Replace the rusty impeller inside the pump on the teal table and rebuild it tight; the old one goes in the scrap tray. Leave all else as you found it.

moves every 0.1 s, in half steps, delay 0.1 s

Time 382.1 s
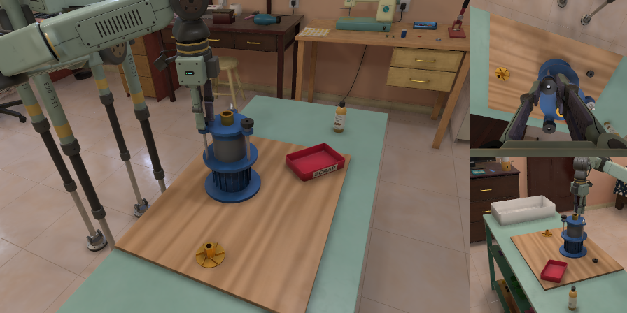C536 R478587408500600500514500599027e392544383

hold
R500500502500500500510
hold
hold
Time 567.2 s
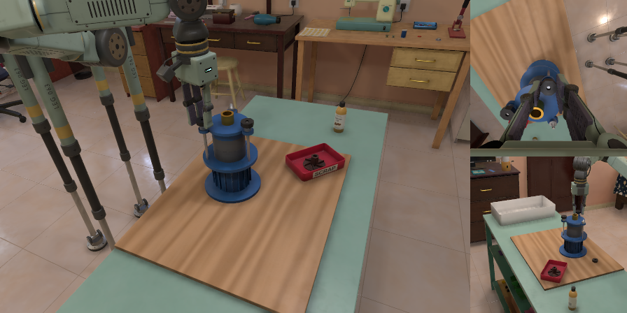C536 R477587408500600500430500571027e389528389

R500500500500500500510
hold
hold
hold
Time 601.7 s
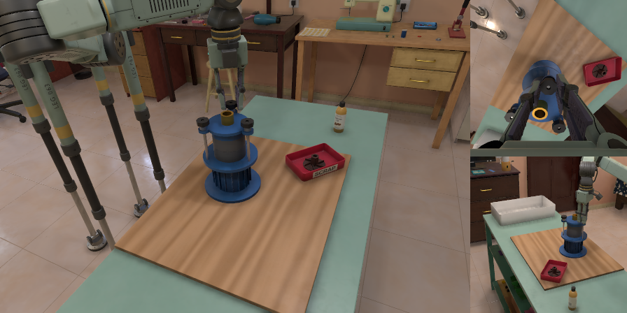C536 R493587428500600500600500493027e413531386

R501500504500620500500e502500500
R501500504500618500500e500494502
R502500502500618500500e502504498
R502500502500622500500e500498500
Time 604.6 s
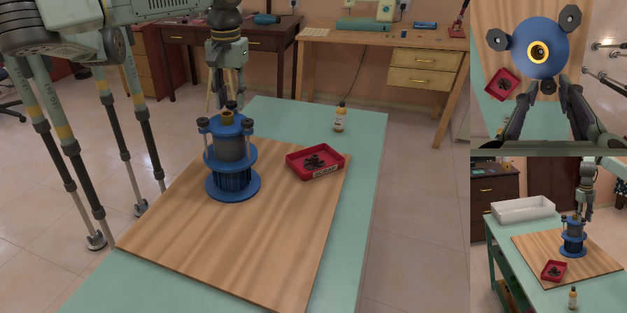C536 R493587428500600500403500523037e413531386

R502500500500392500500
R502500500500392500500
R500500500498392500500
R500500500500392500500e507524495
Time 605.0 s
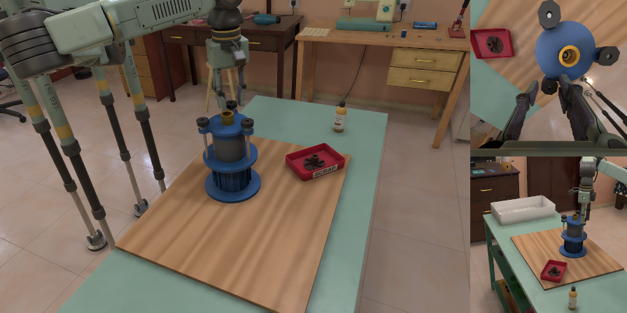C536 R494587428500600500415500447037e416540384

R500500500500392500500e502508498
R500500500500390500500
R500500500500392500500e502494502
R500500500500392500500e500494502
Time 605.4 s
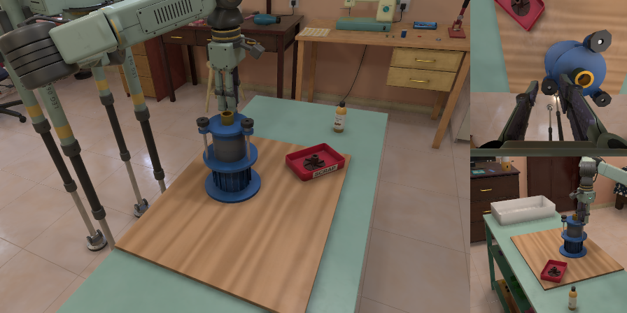C536 R494587428500600500477500403037e416541384

R500498500500390500500e498492502
R500500500500390500500e498498500
R500500500500392500500
R500500500500392500500e500500500
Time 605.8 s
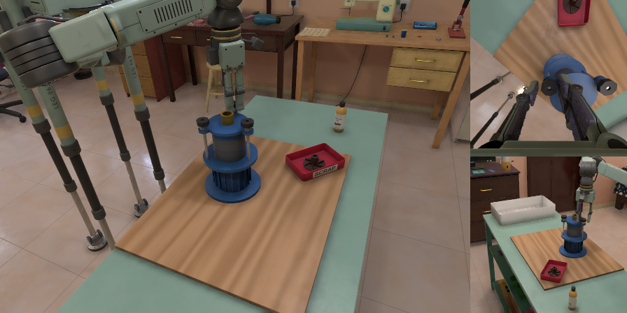C536 R494587428500600500544500410037e416540384

R500500500500416500500e496490501
R500500500500456500500
R500500500500488500500
hold
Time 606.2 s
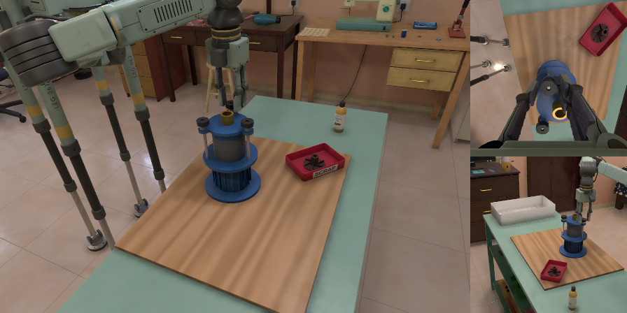C536 R494587428500600500586500449037e416540384

R500500500500500500463
hold
hold
hold
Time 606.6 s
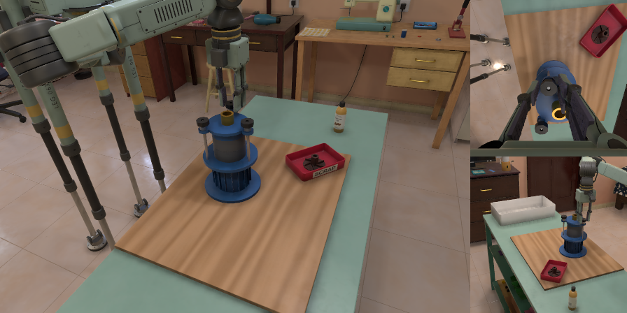C536 R494587428500600500586500450028e416540384

hold
hold
hold
hold
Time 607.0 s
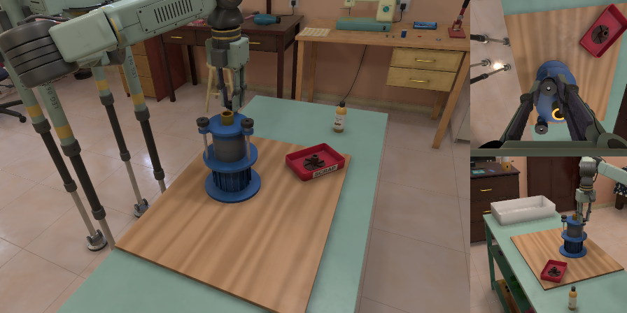C536 R494587428500600500586500450027e416540384

hold
hold
R500500500500544500500
R500500500500586500500
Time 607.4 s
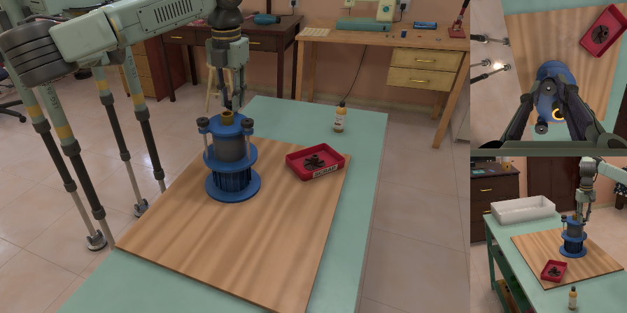C536 R494587428500600500585500447027e416539384

R500500500500606500500
R500500500500606500500
R498500500500608500500
R498500500500606500500e495484505
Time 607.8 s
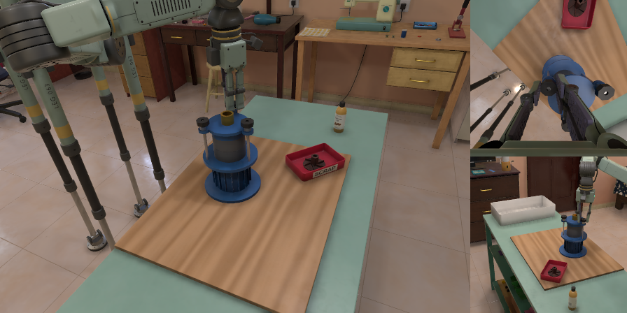C536 R494587428500600500525500403027e413531387

R498500500500606500500e498496502
R498500500500606500500e502508498
R498500500500590500500e500502500
R498500500500576500500
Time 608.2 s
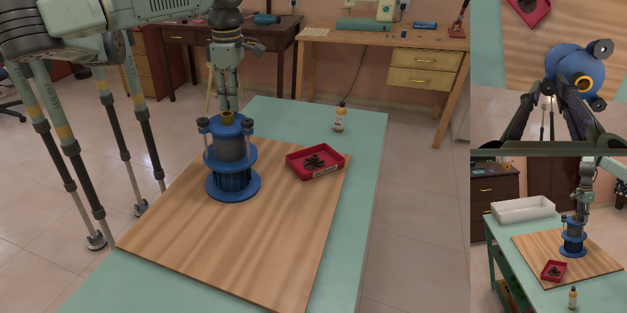C536 R494587428500600500461500408027e413531387

R498500500500556500500
R498500502500538500500
R500500502500520500500
hold
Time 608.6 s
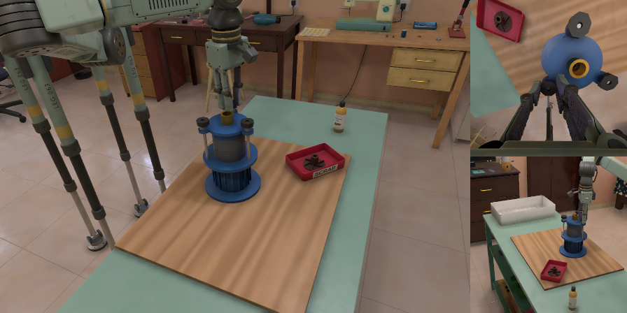C536 R494587428500600500426500433027e412528388

hold
R500500502500502500510
hold
hold
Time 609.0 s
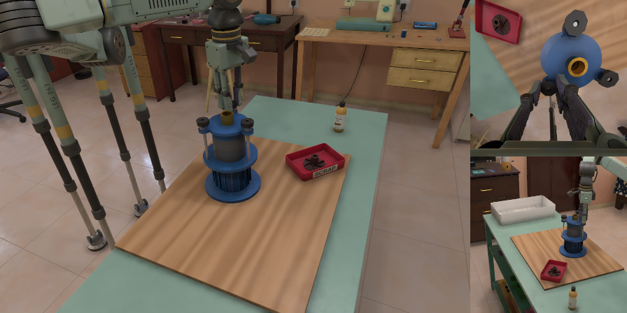C536 R494587428501600500425501434030e412528388

hold
R498496500e502508498
R500478500e505516495
R500456500e507514495
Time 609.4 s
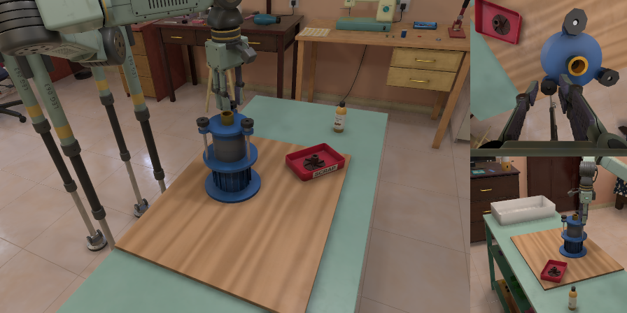C536 R493587428500600500424500435037e413529387

R493436503e502498500
R482428509500500500533e493480507
R460430520
R441440527
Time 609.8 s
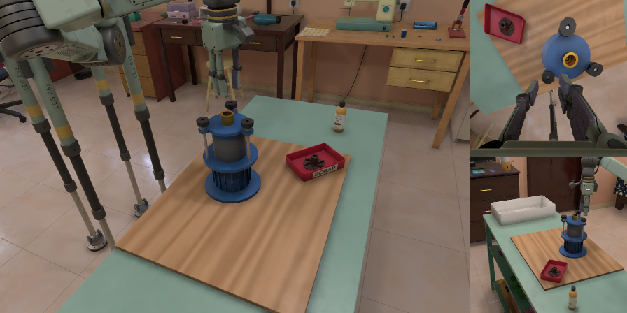C536 R491573429501600500424501435039e410526388

R441458527500500502500
R458476521
R478490513
hold
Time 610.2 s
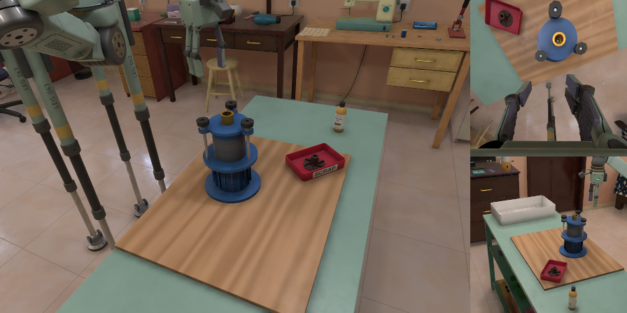C536 R480565434501600500424500435070e404523389

hold
hold
hold
hold
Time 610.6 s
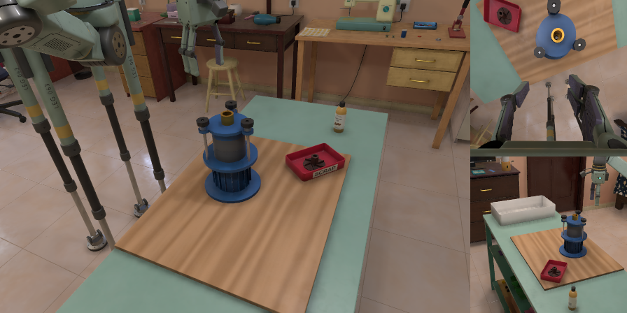C536 R480565434500600500424500435070e404523389

hold
hold
hold
hold
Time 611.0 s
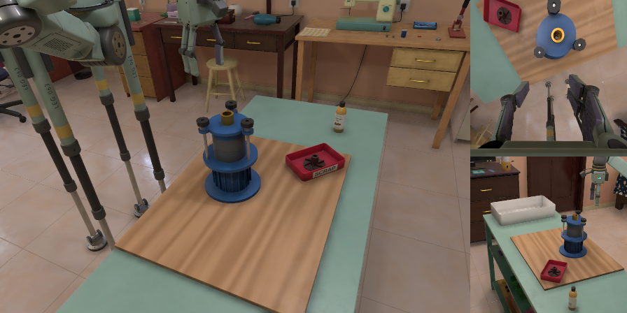C536 R480565434500600500424500435070e404523389

hold
hold
hold
hold
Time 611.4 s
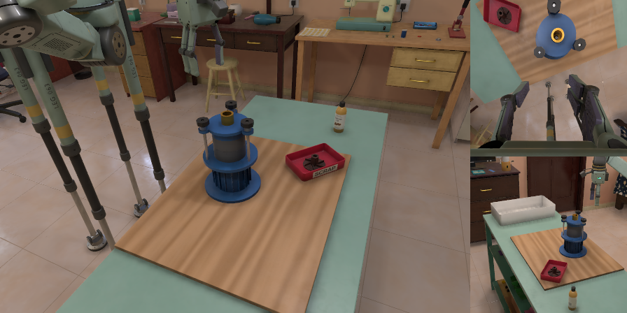C536 R480565434500600500424500435070e404523389

done
